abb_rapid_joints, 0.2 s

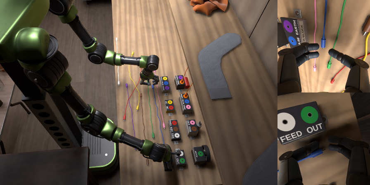R joints 27 15 68 32 -71 60, 593 -438 10, 34 -33 -88, -27 -93 24, 20, tips 0 -19 129, 12 18 131, -12 18 130. L joints -13 15 76 3 -113 15, 547 122 39, 31 5 -95, -95 1 -31, 21, tips 0 20 130, 12 -19 130, -12 -18 131. Torso joints 756. Base. Camera 375 -796 1284, 5 57 -82, 100 -9 0
T_ROB_R: MoveAbsJ [26.7,14.7,68.3,32.3,-70.9,60.1], vmax, fine, tool0;
T_ROB_R: g_MoveTo 20.3;
T_ROB_R: Set_thumb [0.0,-19.1,129.4];
T_ROB_R: Set_index [11.5,18.5,130.6];
T_ROB_R: Set_middle [-11.5,18.0,130.3];
T_ROB_L: MoveAbsJ [-13.4,14.7,76.4,2.6,-112.8,14.9], vmax, fine, tool0;
T_ROB_L: g_MoveTo 21.4;
T_ROB_L: Set_thumb [0.0,20.0,129.5];
T_ROB_L: Set_index [11.5,-18.9,130.5];
T_ROB_L: Set_middle [-11.5,-18.1,130.5];
Set_torso [755.9];
Set_base [0.0,0.0,0.0];

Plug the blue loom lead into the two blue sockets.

T_ROB_R: MoveAbsJ [27.4,13.3,69.5,32.5,-71.1,59.3], vmax, fine, tool0;
T_ROB_R: g_MoveTo 20.0;
T_ROB_R: Set_thumb [0.0,-19.0,129.3];
T_ROB_R: Set_index [11.5,17.7,130.6];
T_ROB_R: Set_middle [-11.5,18.4,130.3];
T_ROB_L: MoveAbsJ [-13.4,14.8,76.3,2.6,-112.8,14.9], vmax, fine, tool0;
T_ROB_L: Set_thumb [0.0,20.1,129.5];
T_ROB_L: Set_index [11.5,-19.0,130.4];
T_ROB_L: Set_middle [-11.5,-17.6,130.6];
